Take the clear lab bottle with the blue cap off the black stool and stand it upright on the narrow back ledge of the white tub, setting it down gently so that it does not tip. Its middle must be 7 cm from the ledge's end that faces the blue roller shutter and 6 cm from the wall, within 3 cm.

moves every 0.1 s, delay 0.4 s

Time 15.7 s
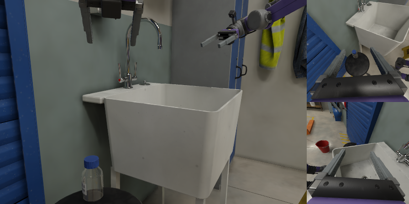C512 R559492492426539445438494578080e642440434 L479495377483559579598505518080e590441350

hold
L499503501
L498507503500499500500
L496515508500498500500
L494524513499496499500
L492534517499494499500
L490542519499492499500
L489546521499491498500
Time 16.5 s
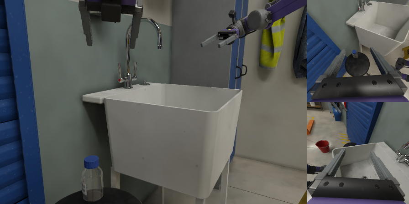C512 R559492492426539445438494578080e642440434 L478497378482559579598505519080e589441350

L488547522498490498500
L487547522498489498500
L488547521498488498500
L488547520498487498500
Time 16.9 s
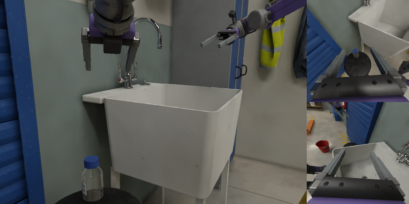C512 R559492492426539445438494578080e642440434 L474512385476560576596504528080e587442351

L488547520498488498500
L488547519498489498500
L488548519497489498500
L489548518498490499500
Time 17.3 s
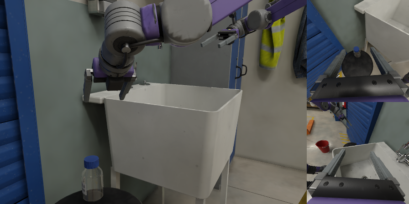C512 R559492492426539445438494578080e642440434 L469533394466563570590501543080e581444353

L489547518498491499500
L490543516499494499500
L491538514499496499500
L493532510
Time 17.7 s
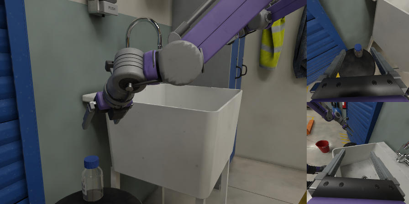C512 R559492492426539445438494578080e642440434 L464550401458565563583500556080e571450356

L495526508
L497519505
L498512503
L498506502
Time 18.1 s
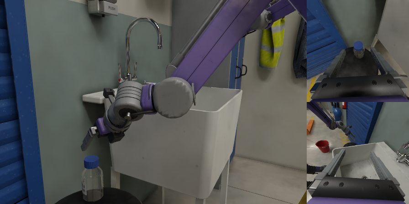C512 R559492492426539445438494578080e642440434 L459569408453566558577500563080e559459361

L499502501
hold
hold
L499503501
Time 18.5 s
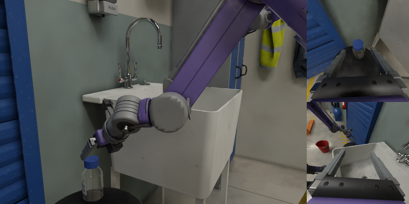C512 R559492492426539445438494578080e642440434 L458578411453567557577500564080e553465363

L498509503
L495518507
L493525510
L491531512
L490534513
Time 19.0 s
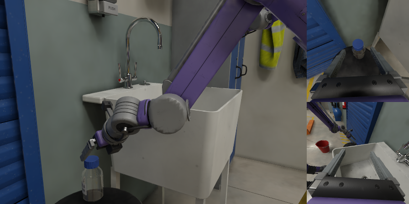C512 R559492492426539445438494578080e642440434 L457579411453567557577500564080e552466363

L489534514
L489531514
L490527513
L491523512
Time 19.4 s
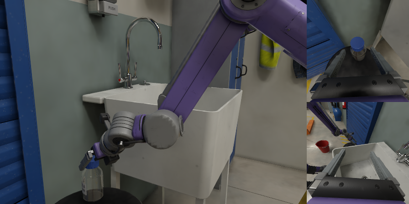C512 R559492492426539445438494578080e642440434 L454590416453567557577500564080e546474366

L492518510
L494513507
L496508505
L498505503500500500460
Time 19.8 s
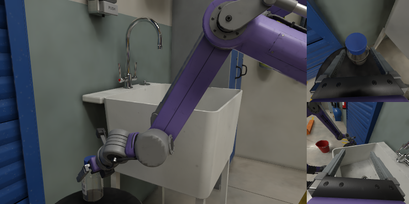C512 R559492492426539445438494578080e642440434 L449603421453567557577500564080e540486370

L499502502500500500460
L500501501500500500460
L500501501500500500460
L500501500500500500490
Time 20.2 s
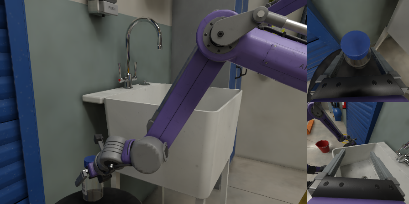C512 R559492492426539445438494578080e642440434 L447608424453567557577500564080e537493371

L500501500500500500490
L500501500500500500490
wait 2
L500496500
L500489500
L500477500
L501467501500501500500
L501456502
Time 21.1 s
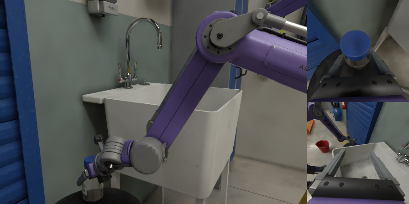C512 R559492492426539445438494578080e642440434 L447608424453567557577500564067e537493372

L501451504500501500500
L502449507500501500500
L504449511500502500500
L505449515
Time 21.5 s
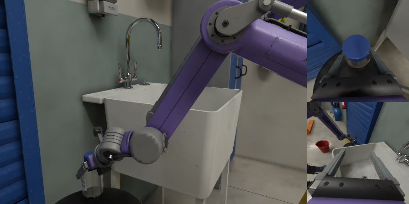C512 R559492492426539445438494578080e642440434 L447602425453567557577500564068e540487371

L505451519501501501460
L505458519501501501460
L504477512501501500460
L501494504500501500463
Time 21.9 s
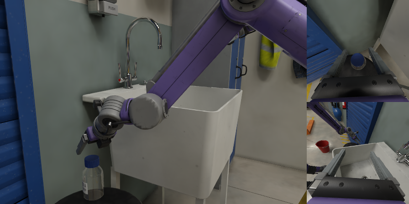C512 R559492492426539445438494578080e642440434 L448579428455568558579500562064e549472369

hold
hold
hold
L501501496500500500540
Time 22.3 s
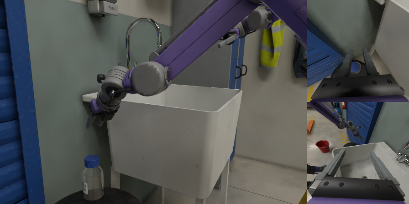C512 R559492492426539445438494578080e642440434 L450562434455567559579500561023e557463369

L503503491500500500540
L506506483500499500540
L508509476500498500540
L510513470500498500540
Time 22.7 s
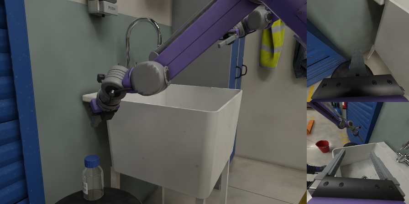C512 R559492492426539445438494578080e642440434 L450562435455567559580500560000e556464369

L511517467500498500540
L510520470500498500500
L508521476
L505520484500499500500
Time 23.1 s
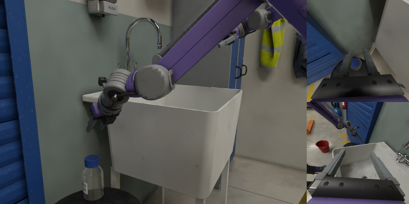C512 R559492492426539445438494578080e642440434 L452564428454567558579500561039e557462367

L503518490
L502514495
L501509499
L500504500
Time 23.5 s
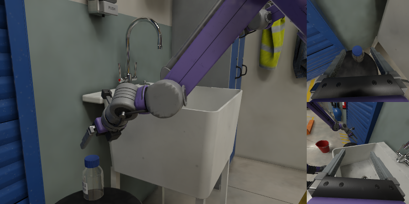C512 R559492492426539445438494578080e642440434 L456571417453567557577500563079e556463364

hold
hold
L499504501
L498509503
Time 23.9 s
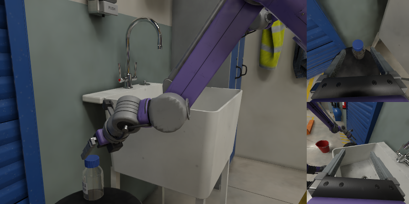C512 R559492492426539445438494578080e642440434 L457578413452567557577500564079e553466364

L495517506
L493525509
L491531511500500499500
L490534513
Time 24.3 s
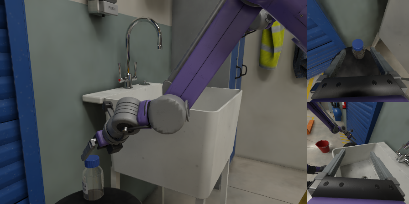C512 R559492492426539445438494578080e642440434 L457580413452567557577500564079e552466364

L490533514
L490531514
L490527512
L491523511
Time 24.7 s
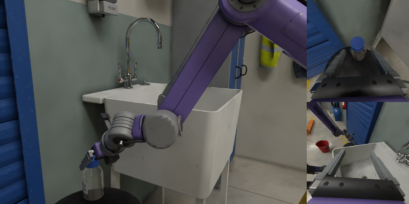C512 R559492492426539445438494578080e642440434 L454591417453567557577500564079e546474367

L493517509
L494513508
L496508505
L498505503500500500460
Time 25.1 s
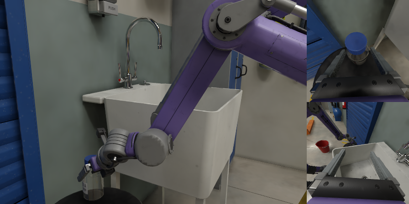C512 R559492492426539445438494578080e642440434 L449603423453567557577500564079e540487370

L499502501500500500460
L499501501500500500460
L500501500500500500460
L500501500500500500490
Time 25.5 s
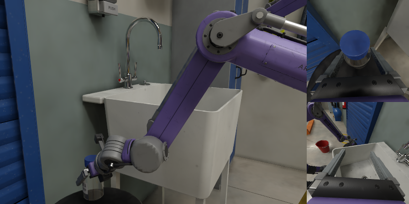C512 R559492492426539445438494578080e642440434 L447608426453567557577500564079e537493372

L500501500500500500490
L500501500500500500490
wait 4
L500496500
L500489500
L500478500500501500500
L501467500
L501456501
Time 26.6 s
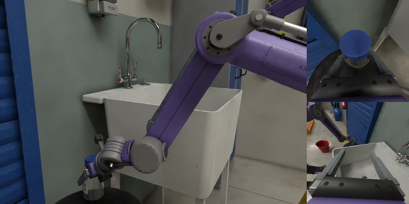C512 R559492492426539445438494578080e642440434 L447609426453567557577500564067e537494372

L502450503500501501500
L503448507
L503448510501501500500
L504449514501502500500
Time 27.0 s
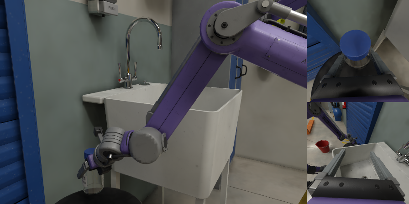C512 R559492492426539445438494578080e642440434 L447600426454567558578500563067e540487371

L506450517
L507451521500501501500
L508453523500501501500
L508458524
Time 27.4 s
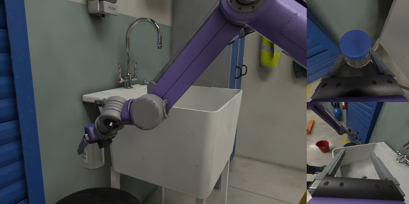C512 R559492492426539445438494578080e642440434 L448579429454567558578500562067e549472370

L508463524501501500500
L507469521
L506476517500501500500
L504484511
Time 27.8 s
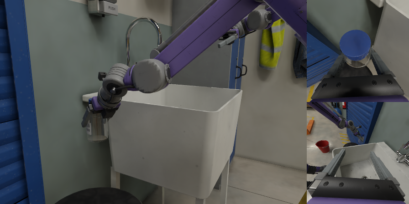C512 R559492492426539445438494578080e642440434 L450558437455567559580500560067e559462369

L502491507
L501496503
hold
L500499500
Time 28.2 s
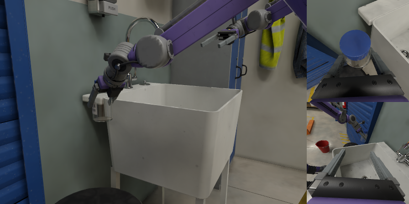C512 R559492492426539445438494578080e642440434 L453545446456567560580500559067e564457370

hold
R500499500 L500499500
R500495500e500495500 L500494500e500494500
R500486500e499487500 L499485500e499485500
R499478501e499479500 L499476501e499477501
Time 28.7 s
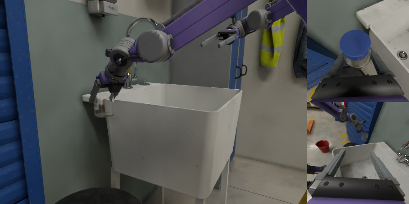C512 R559492492426539445438494578080e642440434 L454543448456567560581500559067e565457370

R498473501e499476500 L498472501500500501500e499473500
R499474501e499476500 L499473501e498472501
R500476500500500501500e498476500 L500475500e497473501
R500480500e498476501 L500479500e496473502
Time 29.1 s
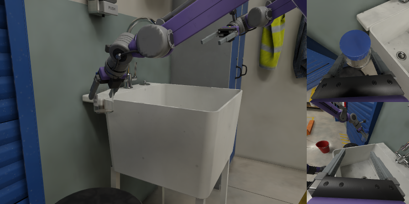C512 R559488492426539445438494578080e642437434 L453538448456567560581500559067e565454370

R501484500500500500500e497475502 L501485499500500499500e493474503
R501492499500500499500e497479503 L502494498e492478504
R501500499 L503501498
hold
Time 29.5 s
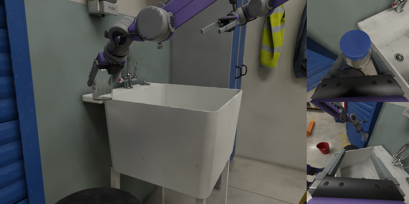C512 R559478493426539445438493578080e641427434 L453528448455566560581501559067e564443371

hold
hold
hold
L496500507
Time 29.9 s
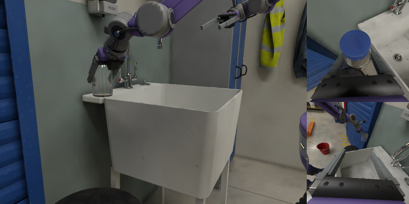C512 R559475493426539445439494579080e640419434 L453526448456567560581500559067e562434372

L496499513
L495497524
L492497536
L488497547
